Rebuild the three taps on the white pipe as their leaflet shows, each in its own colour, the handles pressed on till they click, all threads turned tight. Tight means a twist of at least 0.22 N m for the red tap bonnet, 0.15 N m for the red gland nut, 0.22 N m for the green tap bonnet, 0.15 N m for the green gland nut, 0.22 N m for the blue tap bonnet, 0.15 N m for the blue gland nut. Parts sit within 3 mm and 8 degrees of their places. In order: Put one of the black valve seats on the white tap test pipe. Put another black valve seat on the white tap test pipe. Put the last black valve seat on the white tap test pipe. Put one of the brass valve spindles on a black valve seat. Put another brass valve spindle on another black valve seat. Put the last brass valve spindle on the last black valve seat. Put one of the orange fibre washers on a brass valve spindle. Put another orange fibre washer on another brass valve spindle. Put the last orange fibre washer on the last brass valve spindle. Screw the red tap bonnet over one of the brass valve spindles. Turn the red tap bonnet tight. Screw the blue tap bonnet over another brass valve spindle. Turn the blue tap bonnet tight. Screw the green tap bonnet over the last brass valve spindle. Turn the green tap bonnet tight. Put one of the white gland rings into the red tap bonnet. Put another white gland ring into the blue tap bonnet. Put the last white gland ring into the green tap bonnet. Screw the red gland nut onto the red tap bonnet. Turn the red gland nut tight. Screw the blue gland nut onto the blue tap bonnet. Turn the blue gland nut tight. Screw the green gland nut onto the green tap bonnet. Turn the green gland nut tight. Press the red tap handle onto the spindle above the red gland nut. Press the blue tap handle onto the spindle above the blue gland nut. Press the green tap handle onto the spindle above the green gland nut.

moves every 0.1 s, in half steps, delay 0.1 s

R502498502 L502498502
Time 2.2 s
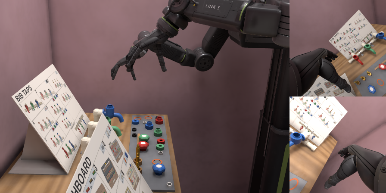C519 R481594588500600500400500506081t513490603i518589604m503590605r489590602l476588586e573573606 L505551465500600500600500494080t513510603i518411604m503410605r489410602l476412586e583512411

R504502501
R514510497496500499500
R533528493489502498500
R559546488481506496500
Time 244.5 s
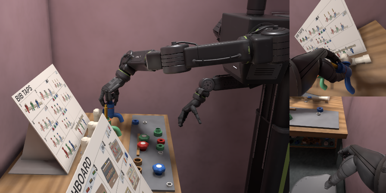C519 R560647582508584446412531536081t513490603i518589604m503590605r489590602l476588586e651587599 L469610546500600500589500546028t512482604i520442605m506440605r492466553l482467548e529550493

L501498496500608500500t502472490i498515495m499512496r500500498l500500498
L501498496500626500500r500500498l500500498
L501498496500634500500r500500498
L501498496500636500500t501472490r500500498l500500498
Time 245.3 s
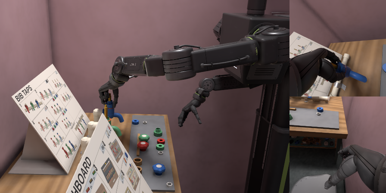C519 R560647582508584446412531536081t513490603i518589604m503590605r489590602l476588586e651587599 L469611546502600498579498439027t513481604i520442605m505440604r492466549l482467544e530550472

Lt499487497i499507499m500505499
L498498498t500499500i500499500m499500500r500501501l500501501
L498498498502478500500t500501500m500499500
L500500498500440500500t499501500i500498500m500498500e502492487
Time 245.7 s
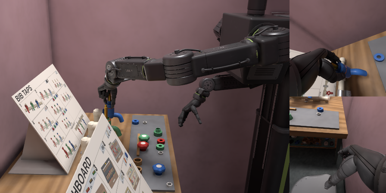C519 R560646582508584447412531536081t513490603i518589604m503590605r489590602l476588586e651587599 L469610546500600499551500414029t514483604i520441605m504440605r492466548l482466543e530552473

L502498498500404500500t499501500i500498500m500497500
L502498500500382502500t499501500i500498500m500497500
L500496500502370502500i499499500m500499500
L500496500503366504500m500502500e494502560
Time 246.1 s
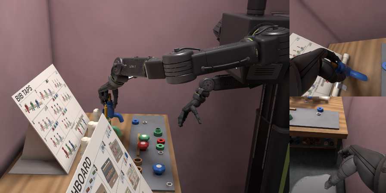C519 R560646582508584447412531536081t513490603i518589604m503590605r489590602l476588586e651587599 L469611545501600499582498442034t513484605i520438605m504437605r492467549l482467544e530551472

L500496500501364504500t500494500i500505500m501504500r500500506l501500506e494498585
L500496500499364504500
L502496500498382502500t500499500i500505500m501504501e501486606
L504498501498422502500i500500499m500504501
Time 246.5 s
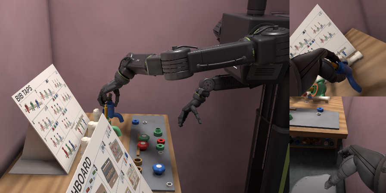C519 R560646582508584447412531536081t513490603i518589604m503590605r489590602l476588586e651587599 L469610545501600501599499514032t511485605i520440606m505440605r492467553l482467549e529551483

L504498499498460500500t502494499i500503499m500501500
Lt503482496i499508498m500506497r500499499l500500499
L504498497t504472492i498514497m500512495r500500498l500500498
Lt503475493i498512497m499511496r500500497
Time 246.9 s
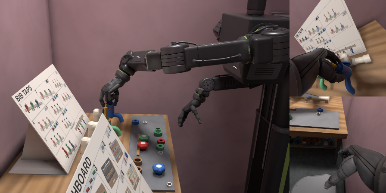C519 R560647582508584446412531536081t513490603i518589604m503590605r489590602l476588586e651587599 L469610546500600500589500546030t511484604i520441605m505440606r492467555l482467550e529550493

Lt502478494m499509496l501500498
L502498498500504500500r500500498l501500498
L502498498500536500500r500500498
L502498498500568500500
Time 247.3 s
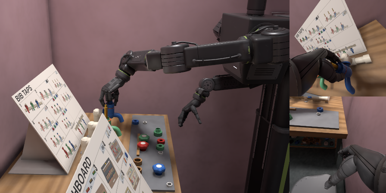C519 R560647582508584446412531536081t513490603i518589604m503590605r489590602l476588586e651587599 L469610546500600500589500546028t511482604i520442605m505441605r492467552l483467547e529550493

L504496497500568500500r500500498l500500498
L504496497500546502500t502475493i499512497m501511497r500500498
Lt502473491i498514496m500512496r500500498l500500498
Lt501470489i498516495m500513495r500499498l500500498
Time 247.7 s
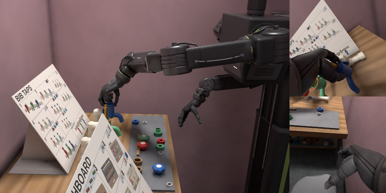C519 R560646582508584447412531536081t513490603i518589604m503590605r489590602l476588586e651587599 L469610546500600500599500516028t513482604i520442605m505441605r492467550l483467545e529549485

hold
Ll500499499
Lt502471490r499499499
hold
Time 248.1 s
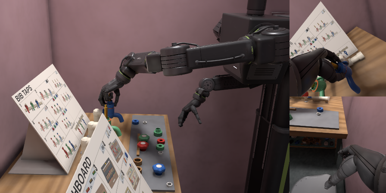C519 R560647582508584446412531536081t513490603i518589604m503590605r489590602l476588586e651587599 L469610546499600500599501513027t512482604i521442605m505441605r492466548l482467544e529549483

L502496498
L501496496
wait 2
L502496498500538500500
L502496498500570500500
L502496498500570500500t501471489r500499499l500499499
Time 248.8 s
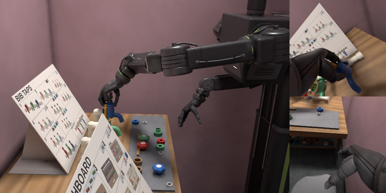C519 R560647582508584446412531536081t513490603i518589604m503590605r489590602l476588586e651587599 L469610546500600500600500504027t512482604i521442605m505441605r491465547l482466543e529549482

hold
hold
hold
hold
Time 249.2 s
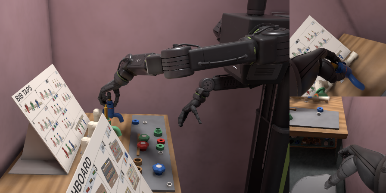C519 R560647582508584446412531536081t513490603i518589604m503590605r489590602l476588586e651587599 L469610546500600500598500479027t511482604i521442605m505441605r492464547l482465543e529549477

hold
L499496496500524500500
L500496498500544500500
L499496496500542500500
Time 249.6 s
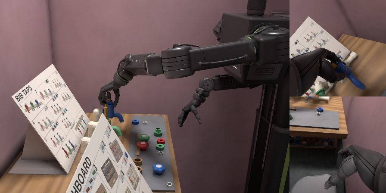C519 R560647582508584446412531536081t513490603i518589604m503590605r489590602l476588586e651587599 L469610546500600500597500477027t511482604i521442605m505441605r492464546l482465543e529549476

Le500494490
L499496496502512502500
hold
hold
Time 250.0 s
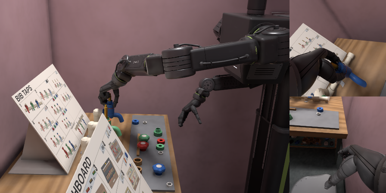C519 R560646582508584446412531536081t513490603i518589604m503590605r489590602l476588586e651587599 L469610546500600500591500459027t511482604i521442605m505442605r492464546l482465543e529548474

L500496498500500500500
hold
hold
hold
L502496498500524500500
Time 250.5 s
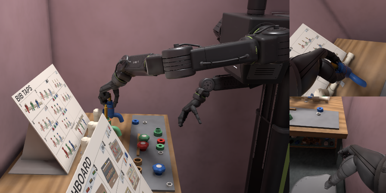C519 R560647582508584447412531536081t513490603i518589604m503590605r489590602l476588586e651587599 L469610546500600500591500459027t511482604i521442605m505442605r492464546l482465543e529548474

L502496498500544500500
L502496498500542502500
L499496496500526502500
Lt501471490m500514494r500499500
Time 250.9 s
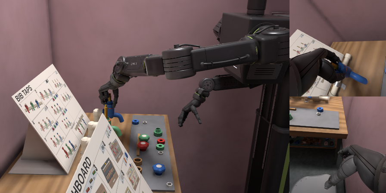C519 R560647582508584447412531536081t513490603i518589604m503590605r489590602l476588586e651587599 L469610546500600500582500443027t511482604i521442605m505441605r492464546l482465543e529548472

hold
hold
hold
L502498498500538500500
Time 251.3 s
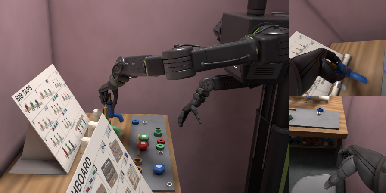C519 R560647582508584446412531536081t513490603i518589604m503590605r489590602l476588586e651587599 L469610546500600500581500441027t511482604i521442605m505442605r492464547l482465542e529548472

L502496498500572500500
L500496498502570502500
L500496498502544502500
hold
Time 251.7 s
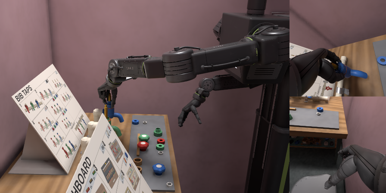C519 R560647582508584447412531536081t513490603i518589604m503590605r489590602l476588586e651587599 L469610546501600499559499419027t510482604i521442605m505441605r492464547l482465542e530550472

hold
hold
hold
L499496496500538500500
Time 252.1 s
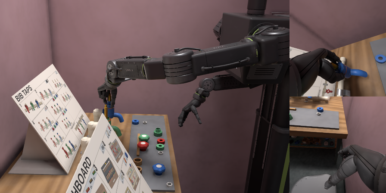C519 R560646582508584447412531536081t513490603i518589604m503590605r489590602l476588586e651587599 L469610546500600500556500417027t510482604i521442605m505441605r492464547l482465542e530551472

L499496496500572500500
L500496498502572502500
hold
hold
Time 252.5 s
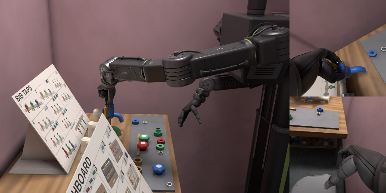C519 R560647582508584447412531536081t513490603i518589604m503590605r489590602l476588586e651587599 L469610546500600499528499404027t511482604i521442605m505442605r492464547l482465542e530554477

hold
hold
hold
L500498498500532500500
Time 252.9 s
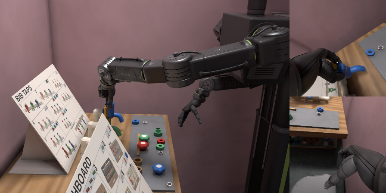C519 R560646582508584447412531536081t513490603i518589604m503590605r489590602l476588586e651587599 L469610546500600500524500403027t511482604i521442605m505441605r492464547l482465542e530555478

L500498498500558500500
L500498498500556500500
hold
L502498500502514502500
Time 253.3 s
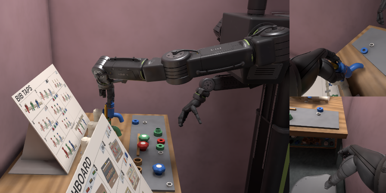C519 R560647582508584447412531536081t513490603i518589604m503590605r489590602l476588586e651587598 L469610546500600499500499400027t511481604i521442605m505441605r492464547l482465542e530555487

hold
hold
L500498498
hold
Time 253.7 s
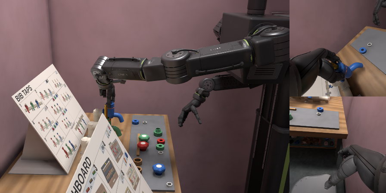C519 R560646582508584447412531536081t513490603i518589604m503590605r489590602l476588586e651587599 L469610546500600500496500400027t511481604i521442605m505441605r492464547l482465542e530555489

hold
hold
hold
L500498500500502500500t501478494i497513496m500511495
Lt500493499i499504499m500504499
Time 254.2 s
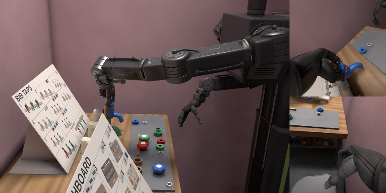C519 R560646582508584447412531536081t513490603i518589604m503590605r489590602l476588586e651587599 L469610546500600500496500400027t511481604i521442605m505441605r492464547l482465542e530555489

L500498498500494500500t500501500i500499500m500499500
L498498498500460500500m500499500e500500437
L499498496500422500500t499501500i500498500m500498500
L502498498500394500500t499501500i500498500m500497500
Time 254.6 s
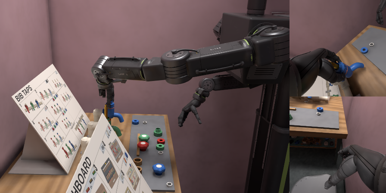C519 R560647582508584446412531536081t513490603i518589604m503590605r489590602l476588586e651587599 L468610546500600498506498400031t512484604i521440606m505440605r492464547l482465542e530555487

L507498496502382502500t499503500i500497500m500496500
L510500500504378501500i500498500m500499500e501474445
L509498502504370501500e502494479
L505498503507360503500t500501500r500500501l500500501e500510512
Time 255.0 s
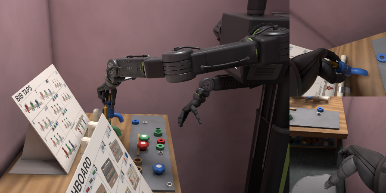C519 R560646582508584447412531536081t513490603i518589604m503590605r489590602l476588586e651587599 L469611545501600497566497425037t511486604i521436606m505437605r492464547l482465542e530550473

L500496502503352505500t501500500i499500500r500501503l500501503
L498494500501350506500t502495500i499505500m501500500r500503509l501502507e495502576
L498494500501350504500t501494500i499506500m500499500
L500494500499362504500i499506500e499482616
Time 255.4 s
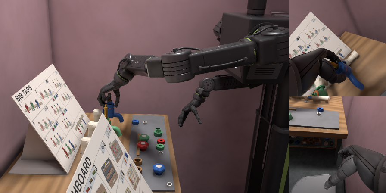C519 R560647582508584447412531536081t513490603i518589604m503590605r489590602l476588586e651587599 L469611545502600500600498495034t512485604i520438606m506438605r492466552l482467547e529552477

L504496499498404502500t501500500i500506500l500500502
Lt503497500i500502500m500501500
L504498497498480500500t504485497i499507498m500507498r500499498l500500499
L504498497t503478494i498510496m500510497r500500497l500500498
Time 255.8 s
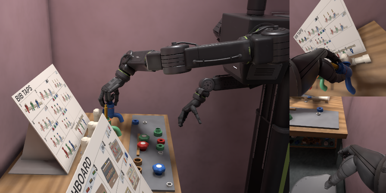C519 R560647582508584446412531536081t513490603i518589604m503590605r489590602l476588586e651587598 L469610546500600501589500545032t512484605i521442606m505437605r492467556l482467550e529550491

Lt501486497i498508498m500505499l501500498
Lt501485497i498509498m500505499r500500498l501500498
L502498498500528500500t502481495i498512497m500507498r500500498l501500498
L502498498500564500500t502478494i498513496m500508497r500500498l500500498
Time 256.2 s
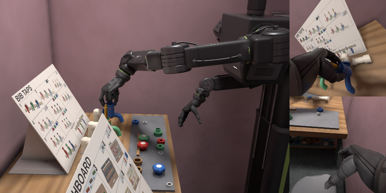C519 R560647582508584446412531536081t513490603i518589604m503590605r489590602l476588586e651587598 L469610546500600500589500546029t512482604i520442606m505440605r492466553l483467548e529550493

L501498496500572500500t503475492i498514495m500510496r500500498l500500498
Lt502472491i498515495m500510497r500500498l500500498
L504498497500524500500t501472490i498515495r500500498
Lt498472490r500500498l500499498
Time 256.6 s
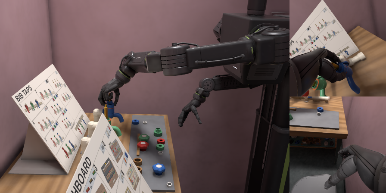C519 R560646582508584447412531536081t513490603i518589604m503590605r489590602l476588586e651587599 L469610546500600500599500515027t515482604i520443605m505442604r492467550l482467545e529549484

L502500498r500499498
L502500498
L502500498500508500500
L502500498500528500500
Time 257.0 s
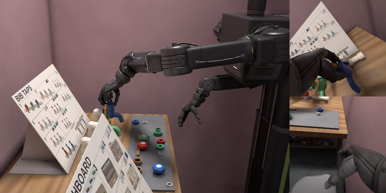C519 R560647582508584446412531536081t513490603i518589604m503590605r489590602l476588586e651587599 L469610546500600500599500514027t515481604i520443605m505442604r492466548l482466544e529549483

L502500498500544500500t497472490r499499499l500499499
L502500498500538500500
hold
L502500498502510500500t495472490r500499499
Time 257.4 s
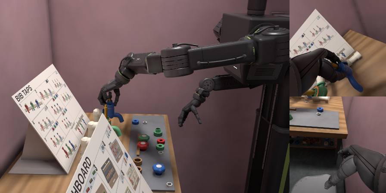C519 R560646582508584447412531536081t513490603i518589604m503590605r489590602l476588586e651587599 L469610546500600500600500495027t515481604i520442605m505442604r491465547l482465543e529549480

hold
hold
L502500498500524500500e501492484
L502500498500544500500
